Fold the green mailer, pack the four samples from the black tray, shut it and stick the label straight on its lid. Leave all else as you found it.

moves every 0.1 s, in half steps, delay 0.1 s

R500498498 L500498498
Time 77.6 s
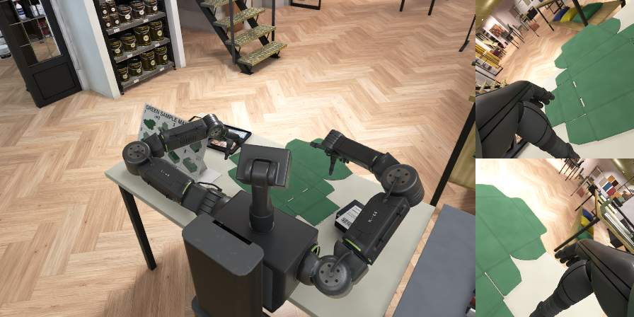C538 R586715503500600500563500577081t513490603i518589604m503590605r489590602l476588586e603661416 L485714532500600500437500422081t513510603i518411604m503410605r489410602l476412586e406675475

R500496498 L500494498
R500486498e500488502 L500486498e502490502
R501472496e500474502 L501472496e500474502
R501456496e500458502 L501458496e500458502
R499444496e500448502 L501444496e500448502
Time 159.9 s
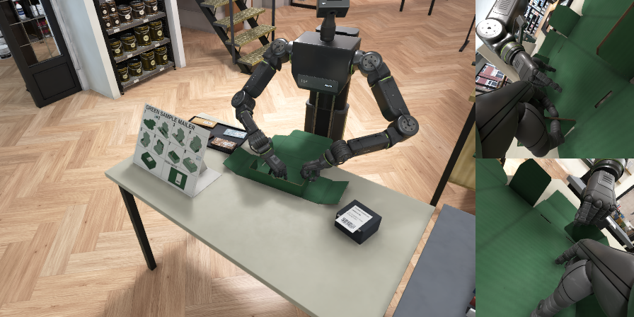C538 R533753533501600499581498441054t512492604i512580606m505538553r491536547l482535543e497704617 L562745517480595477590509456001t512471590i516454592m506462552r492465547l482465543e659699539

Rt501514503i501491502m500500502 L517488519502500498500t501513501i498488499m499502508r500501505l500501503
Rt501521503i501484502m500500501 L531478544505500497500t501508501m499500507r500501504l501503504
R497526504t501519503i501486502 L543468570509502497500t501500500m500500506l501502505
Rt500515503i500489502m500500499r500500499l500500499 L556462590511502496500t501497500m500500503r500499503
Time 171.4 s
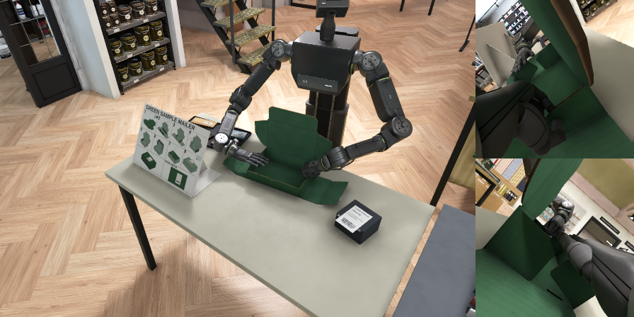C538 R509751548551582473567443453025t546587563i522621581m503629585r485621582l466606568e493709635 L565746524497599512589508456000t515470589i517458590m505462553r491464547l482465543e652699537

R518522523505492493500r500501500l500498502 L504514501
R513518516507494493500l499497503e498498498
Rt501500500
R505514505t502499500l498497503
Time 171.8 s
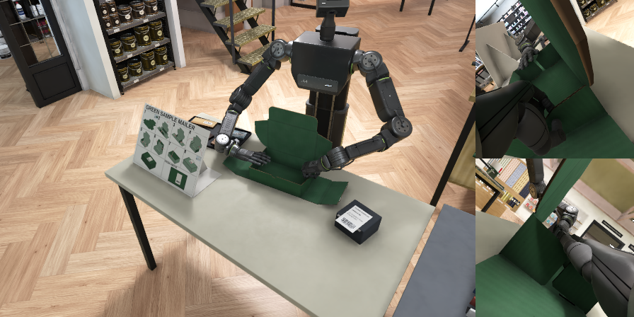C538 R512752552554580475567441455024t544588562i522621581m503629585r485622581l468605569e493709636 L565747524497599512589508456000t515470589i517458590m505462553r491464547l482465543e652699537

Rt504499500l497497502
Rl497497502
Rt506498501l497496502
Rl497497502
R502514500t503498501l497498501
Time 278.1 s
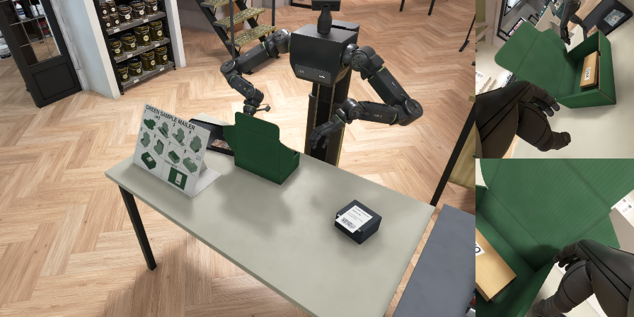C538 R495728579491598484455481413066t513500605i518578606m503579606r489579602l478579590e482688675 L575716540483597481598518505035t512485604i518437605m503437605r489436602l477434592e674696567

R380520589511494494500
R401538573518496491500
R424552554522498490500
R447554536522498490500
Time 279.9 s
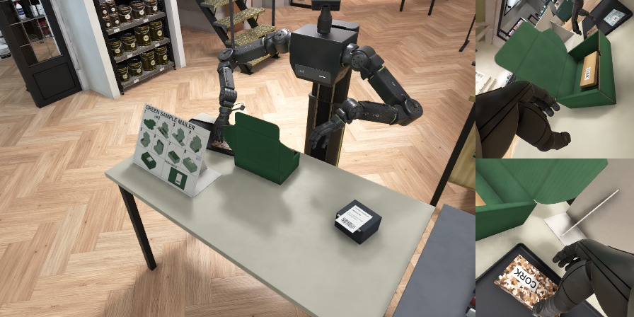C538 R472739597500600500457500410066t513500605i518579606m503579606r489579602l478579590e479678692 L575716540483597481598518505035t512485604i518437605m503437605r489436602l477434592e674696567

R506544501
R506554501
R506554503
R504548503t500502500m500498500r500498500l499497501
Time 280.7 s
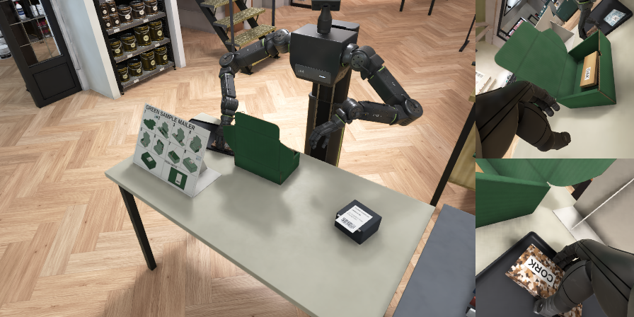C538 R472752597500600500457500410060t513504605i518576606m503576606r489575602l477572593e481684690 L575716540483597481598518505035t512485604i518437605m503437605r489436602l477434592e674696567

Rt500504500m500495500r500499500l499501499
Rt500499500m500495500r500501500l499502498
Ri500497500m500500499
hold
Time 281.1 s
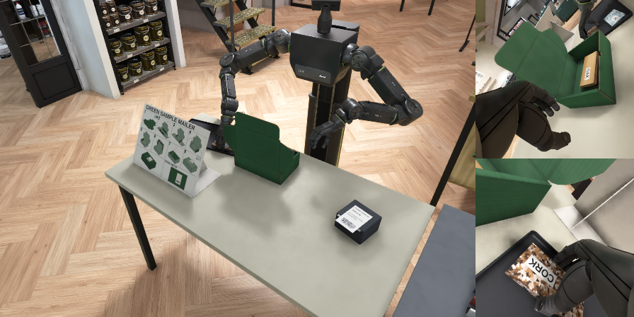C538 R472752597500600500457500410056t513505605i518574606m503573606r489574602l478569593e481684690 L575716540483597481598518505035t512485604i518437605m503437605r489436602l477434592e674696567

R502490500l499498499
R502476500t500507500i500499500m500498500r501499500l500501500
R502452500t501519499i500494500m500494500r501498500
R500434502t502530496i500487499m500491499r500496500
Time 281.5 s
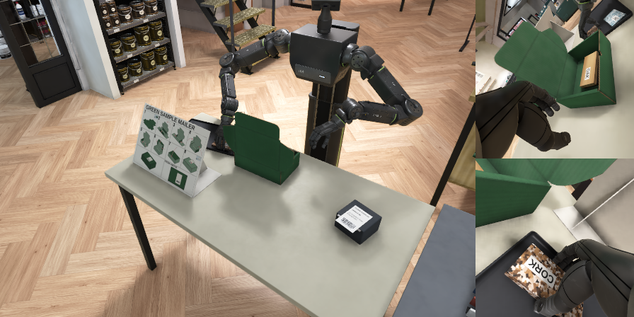C538 R473751597500600500457500410057t513504605i518573606m503574605r489575602l477569592e481684690 L575716540483597481598518505035t512485604i518437605m503437605r489436602l477434592e674696567

R500426502t502530495i500485499m501490499r500496500
R500432502t501530494i499483498m501488498r500496500l500498500
R502452502i499482498r500496500e491474503
hold
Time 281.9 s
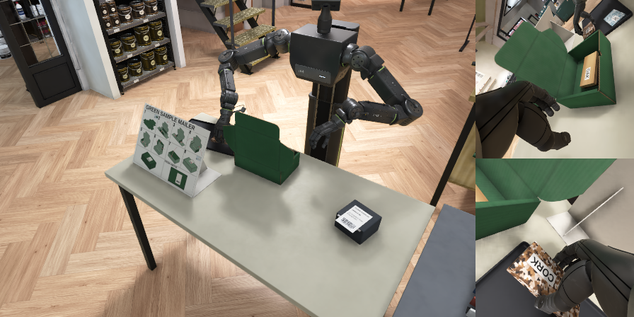C538 R472741597500600500457500410053t514507605i518573606m503573605r490573602l477570592e479680692 L575716540483597481598518505035t512485604i518437605m503437605r489436602l477434592e674696567

Ri500483498
hold
hold
hold
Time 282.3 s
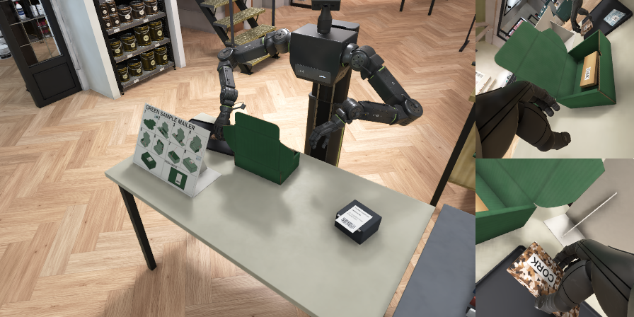C538 R472738597500600500457500410053t514507605i518573605m503573605r489573602l477569592e478677692 L575716540483597481598518505035t512485604i518437605m503437605r489436602l477434592e674696567

R507484497496500501500
R513468492491500503500
R532450481485500506500
R552440466482502509500
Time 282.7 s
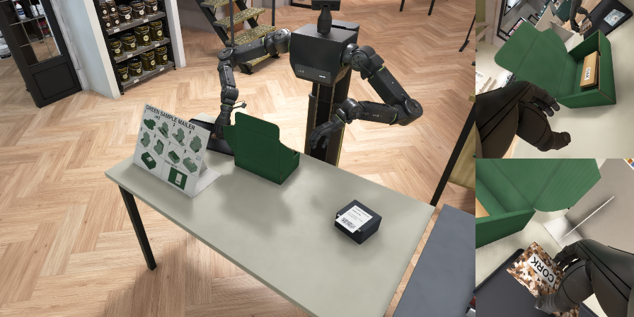C538 R474735596499600498457497410053t514507605i518573605m503573605r489573602l477569592e478677692 L575716540483597481598518505035t512485604i518437605m503437605r489436602l477434592e674696567

R580446448482504509500
R603458430482506509500
R619476417487506506500
R631486408489508506500e526558383
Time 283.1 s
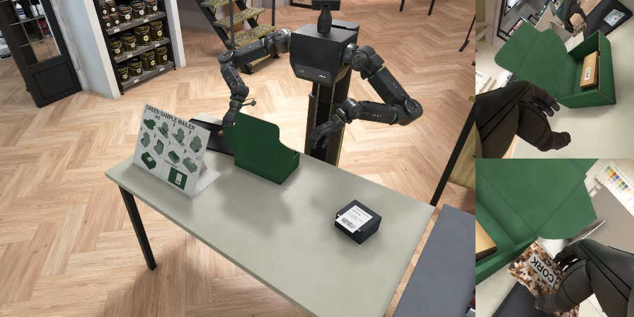C538 R485728588494599489456487411053t514507605i518573605m503573605r489573602l477569592e479680688 L575716540483597481598518505035t512485604i518437605m503437605r489436602l477434592e674696567

R636494405489508504500e538558369
R638498405491510505500t499530494r501496500e549556364
R631504410493510503500e561552368
R619514421498510500500e567544377
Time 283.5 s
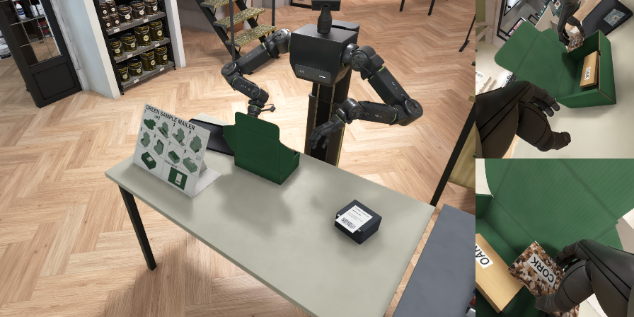C538 R506727572491598484452482414053t513507605i518573605m503573605r490573602l477569592e483689669 L575716540483597481598518505035t512485604i518437605m503437605r489436602l477434592e674696567

R591532438505512495500e563536401
R562552456514514490500e552522421
R533568475521516485500e540516444
R514574488523514484500e527504458
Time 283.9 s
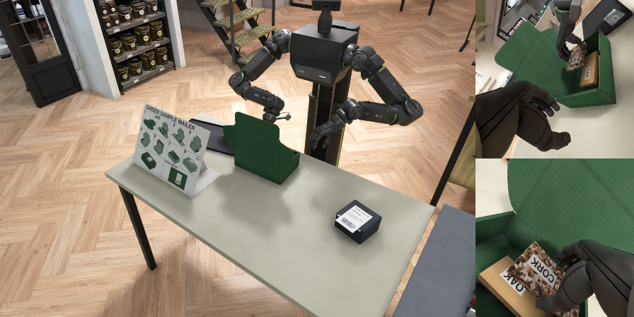C538 R519731563492599487447485417053t512507605i518572605m503573605r490573602l477569592e493695652 L575716540483597481598518505035t512485604i518437605m503437605r489436602l477434592e674696567

R505568497520512487500e515494470
R500554500514508490500e508492479
R500536502t502530494
R500522502
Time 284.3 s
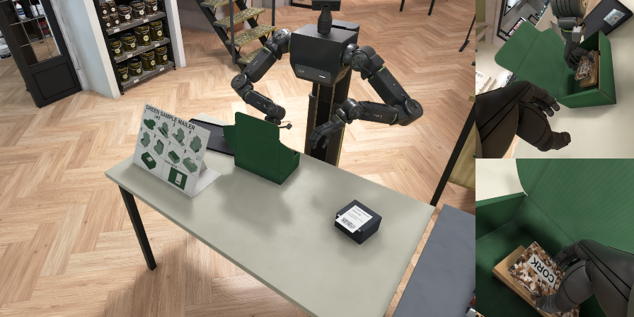C538 R521743561499600499440499420053t512507605i518572605m503573605r490573602l477569592e496695646 L575716540483597481598518505035t512485604i518437605m503437605r489436602l477434592e674696567

hold
hold
hold
R499500504
hold
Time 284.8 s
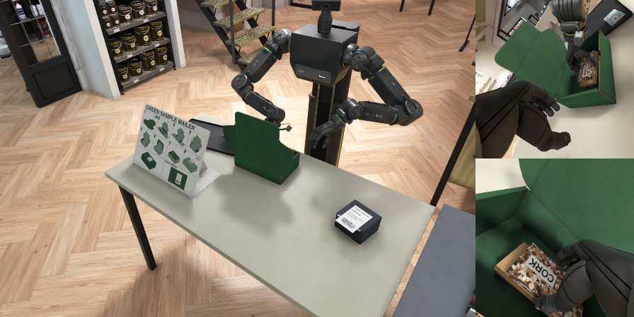C538 R521745561500600500440500420053t513507605i518572605m504573605r490573602l477569592e497695646 L575716540483597481598518505035t512485604i518437605m503437605r489436602l477434592e674696567

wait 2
Rt501523496i500488499m500492499r500497500
Rt500508500i500496500m500497500r500499500
Rt500499500i500501500m500501500r500501500
Rt500499500i500502500l500502500
Rt500499500i500502500m500502500r500502500l500503500
Rt500499500i500502500m500503500r500503500
Rt500494500i500505500m500506500r500506500l500507499
Rt500494500i500505500m500506500l500509498
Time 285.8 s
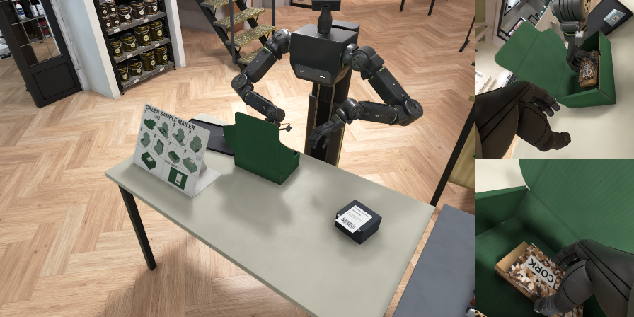C538 R521745561500600500440500420058t513504605i518575605m503575605r490575602l477571592e497695646 L575716540483597481598518505035t512485604i518437605m503437605r489436602l477434592e674696567

Rt500496500i500503500m500503500r500503500
hold
Rt500501500m500499500r499500500
hold
R500498502
R500492502498500502500
R500480502495498503500
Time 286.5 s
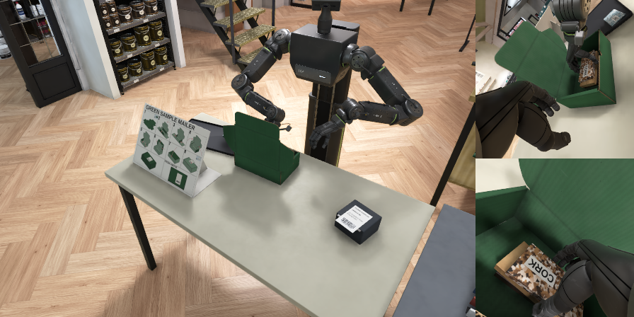C538 R521745561500600500440500420067t513499605i518579605m503579605r489580602l477580590e497695646 L575716540483597481598518505035t512485604i518437605m503437605r489436602l477434592e674696567

R501458504488492508500
R501436508480488513500t500499500i500501500m500501500r500501500l500501500
R493420519475484516500
R480418535475484516500
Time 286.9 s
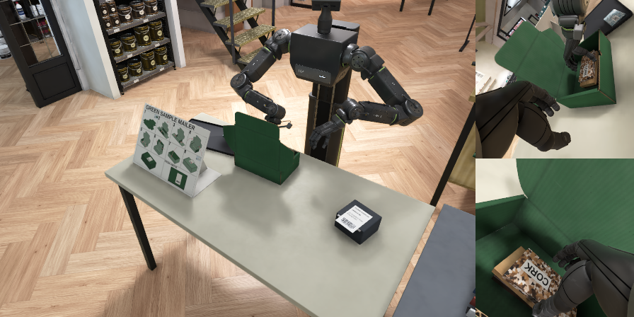C538 R521740561496600495443494418067t513499605i518579605m503579605r489580602l477581590e495694647 L575716539483597481598518505035t512485604i518437605m503437605r489436602l477434592e674696567

R459434566482484513500e442466580
R436456593488484508500e432460612
R417476618495484503500e431454643
R405490634500484500500e440446664
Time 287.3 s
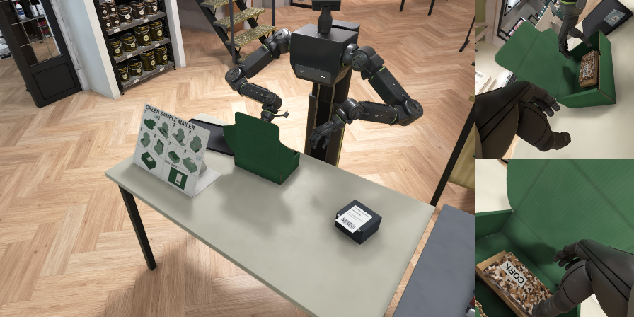C538 R516729568490598483451480415069t513498605i518580605m503580605r489580602l477580590e487690658 L575716539483597481598518505035t512485604i518437605m503437605r489436602l477434592e674696567

R399496643505486497500e454438677
R398500647507486497500e470426681
R398500647507486497500e486414678
R399502643507486497500
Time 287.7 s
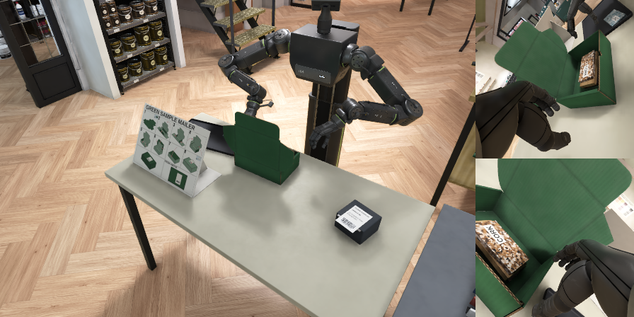C538 R501728589491598483458481411069t513498605i518580605m503580605r489580602l477580590e479681685 L575716540483597481598518505035t512485604i518437605m503437605r489436602l477434592e674696567

R405510634509488495500
R413522619513490494500
R429540598517494493500
R445552574522498491500
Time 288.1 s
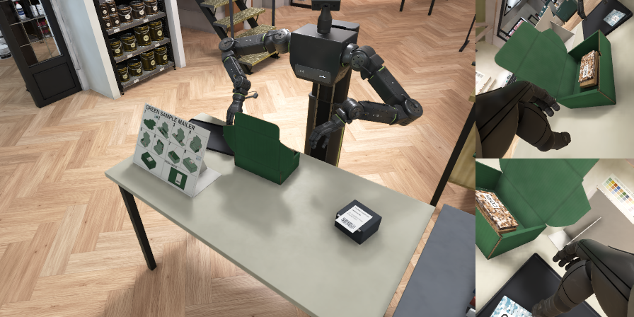C538 R486730611495599487464486408069t513498605i518580605m503580605r489580602l477580590e480668709 L575716540483597481598518505035t512485604i518437605m503437605r489436602l477434592e674696567

R461552550522500491500
R476544535519500493500
R486528520
hold
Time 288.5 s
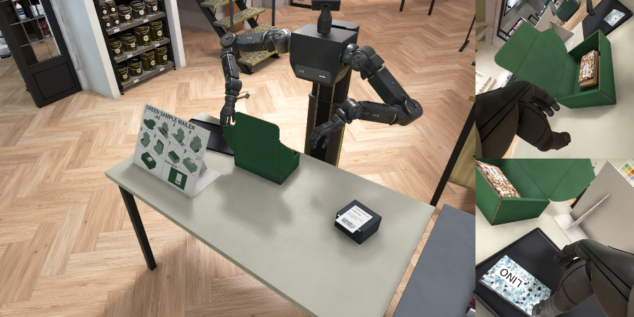C538 R479738621499600497465497406069t513498605i518580605m503580605r489580602l477580590e482665713 L575716540483597481598518505035t512485604i518437605m503437605r489436602l477434592e674696567

hold
hold
hold
R506512499t500503500i499498500m500498500r500498500l499499500
R508524499t500507501i499497500
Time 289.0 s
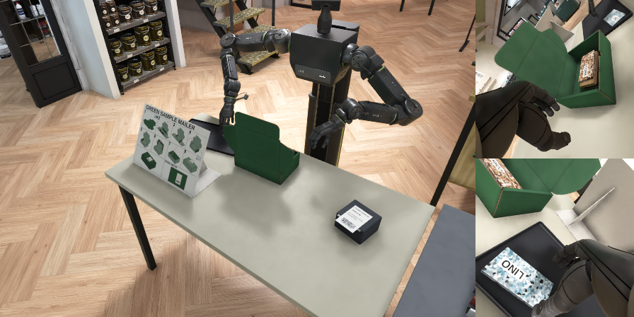C538 R478740622500600500465500406069t513498605i518580605m503580605r489580602l477580590e482666713 L575716540483597481598518505035t512485604i518437605m503437605r489436602l477434592e674696567

R512542498500498500500t500502500i500498500m500498500
R514552498t500508500i500496500m500497500
R512554500t500498499i501500500m500499500
R508548499t500500499i500498500m500497500r500498500l500497501
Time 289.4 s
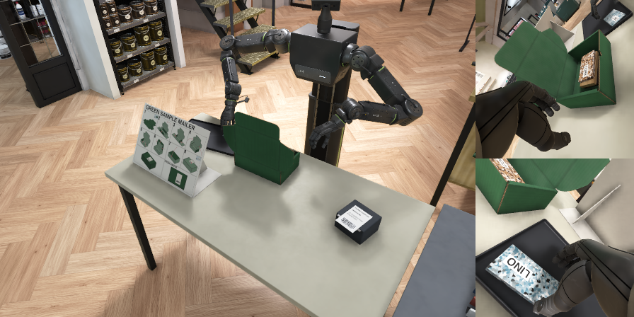C538 R479745622500600500466500406062t513503605i518577605m503578605r489579602l477576591e481668711 L575716540483597481598518505035t512485604i518437605m503437605r489436602l477434592e674696567

R504536501t500503500i500496500m500495500r500495500l500495501
R502524500l500495500
Rt500506500i500496500m500495500r500495500l499498499
Rt500504500i500496500m500495500r500495500l499501499
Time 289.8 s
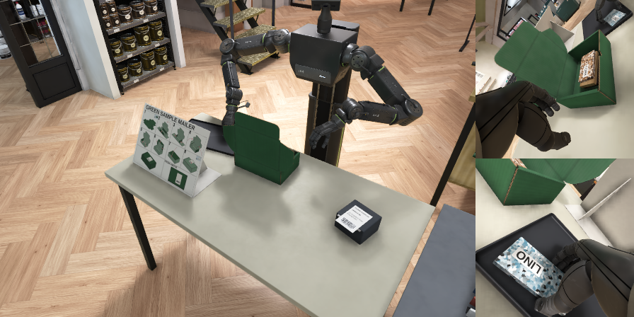C538 R480752622500600500466500406054t513506605i518573605m503573605r489575602l478570593e481672709 L575716540483597481598518505035t512485604i518437605m503437605r489436602l477434592e674696567

Rt500499500i500495500m500500501r500495500
Rt500506500i500497500m500499500r500495500l500499499
Rt501519498i500493499m500496499r500498500
R502498502t502531494i500488499m500492498r500497500
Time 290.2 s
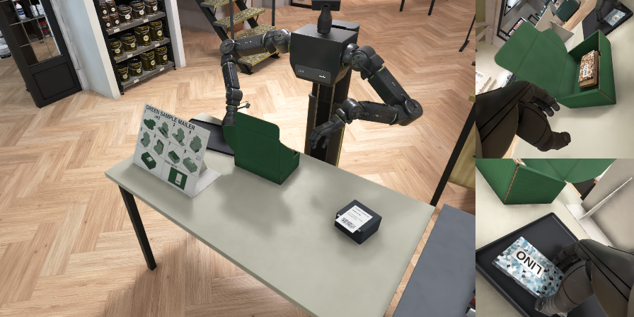C538 R480752622500600500466500406052t513506604i518571605m503571605r489570602l477569592e481672709 L575716540483597481598518505035t512485604i518437605m503437605r489436602l477434592e674696567

R502490502t502532494i499486499
R502476502t502532493i499483498m500490499l500498500
R502454500m500489499
R502434500i500482498
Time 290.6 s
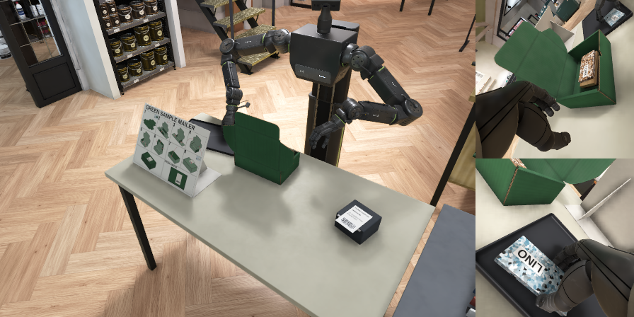C538 R480750622500600500466500406049t513509605i517571605m503571605r489571602l477568592e481671710 L575716540483597481598518505035t512485604i518437605m503437605r489436602l477434592e674696567

R502426500
R502432502
R502452502
hold
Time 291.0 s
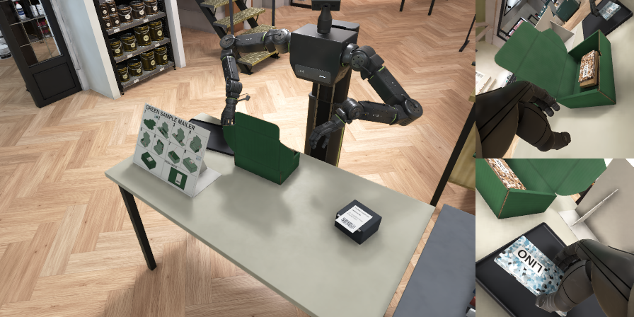C538 R480740622500600500466500406049t513509605i517571605m503571606r489571603l477567592e482667712 L575716540483597481598518505035t512485604i518437605m503437605r489436602l477434592e674696567

hold
hold
hold
R507482497496500501500t500531493r501496499
R514466490489500504500
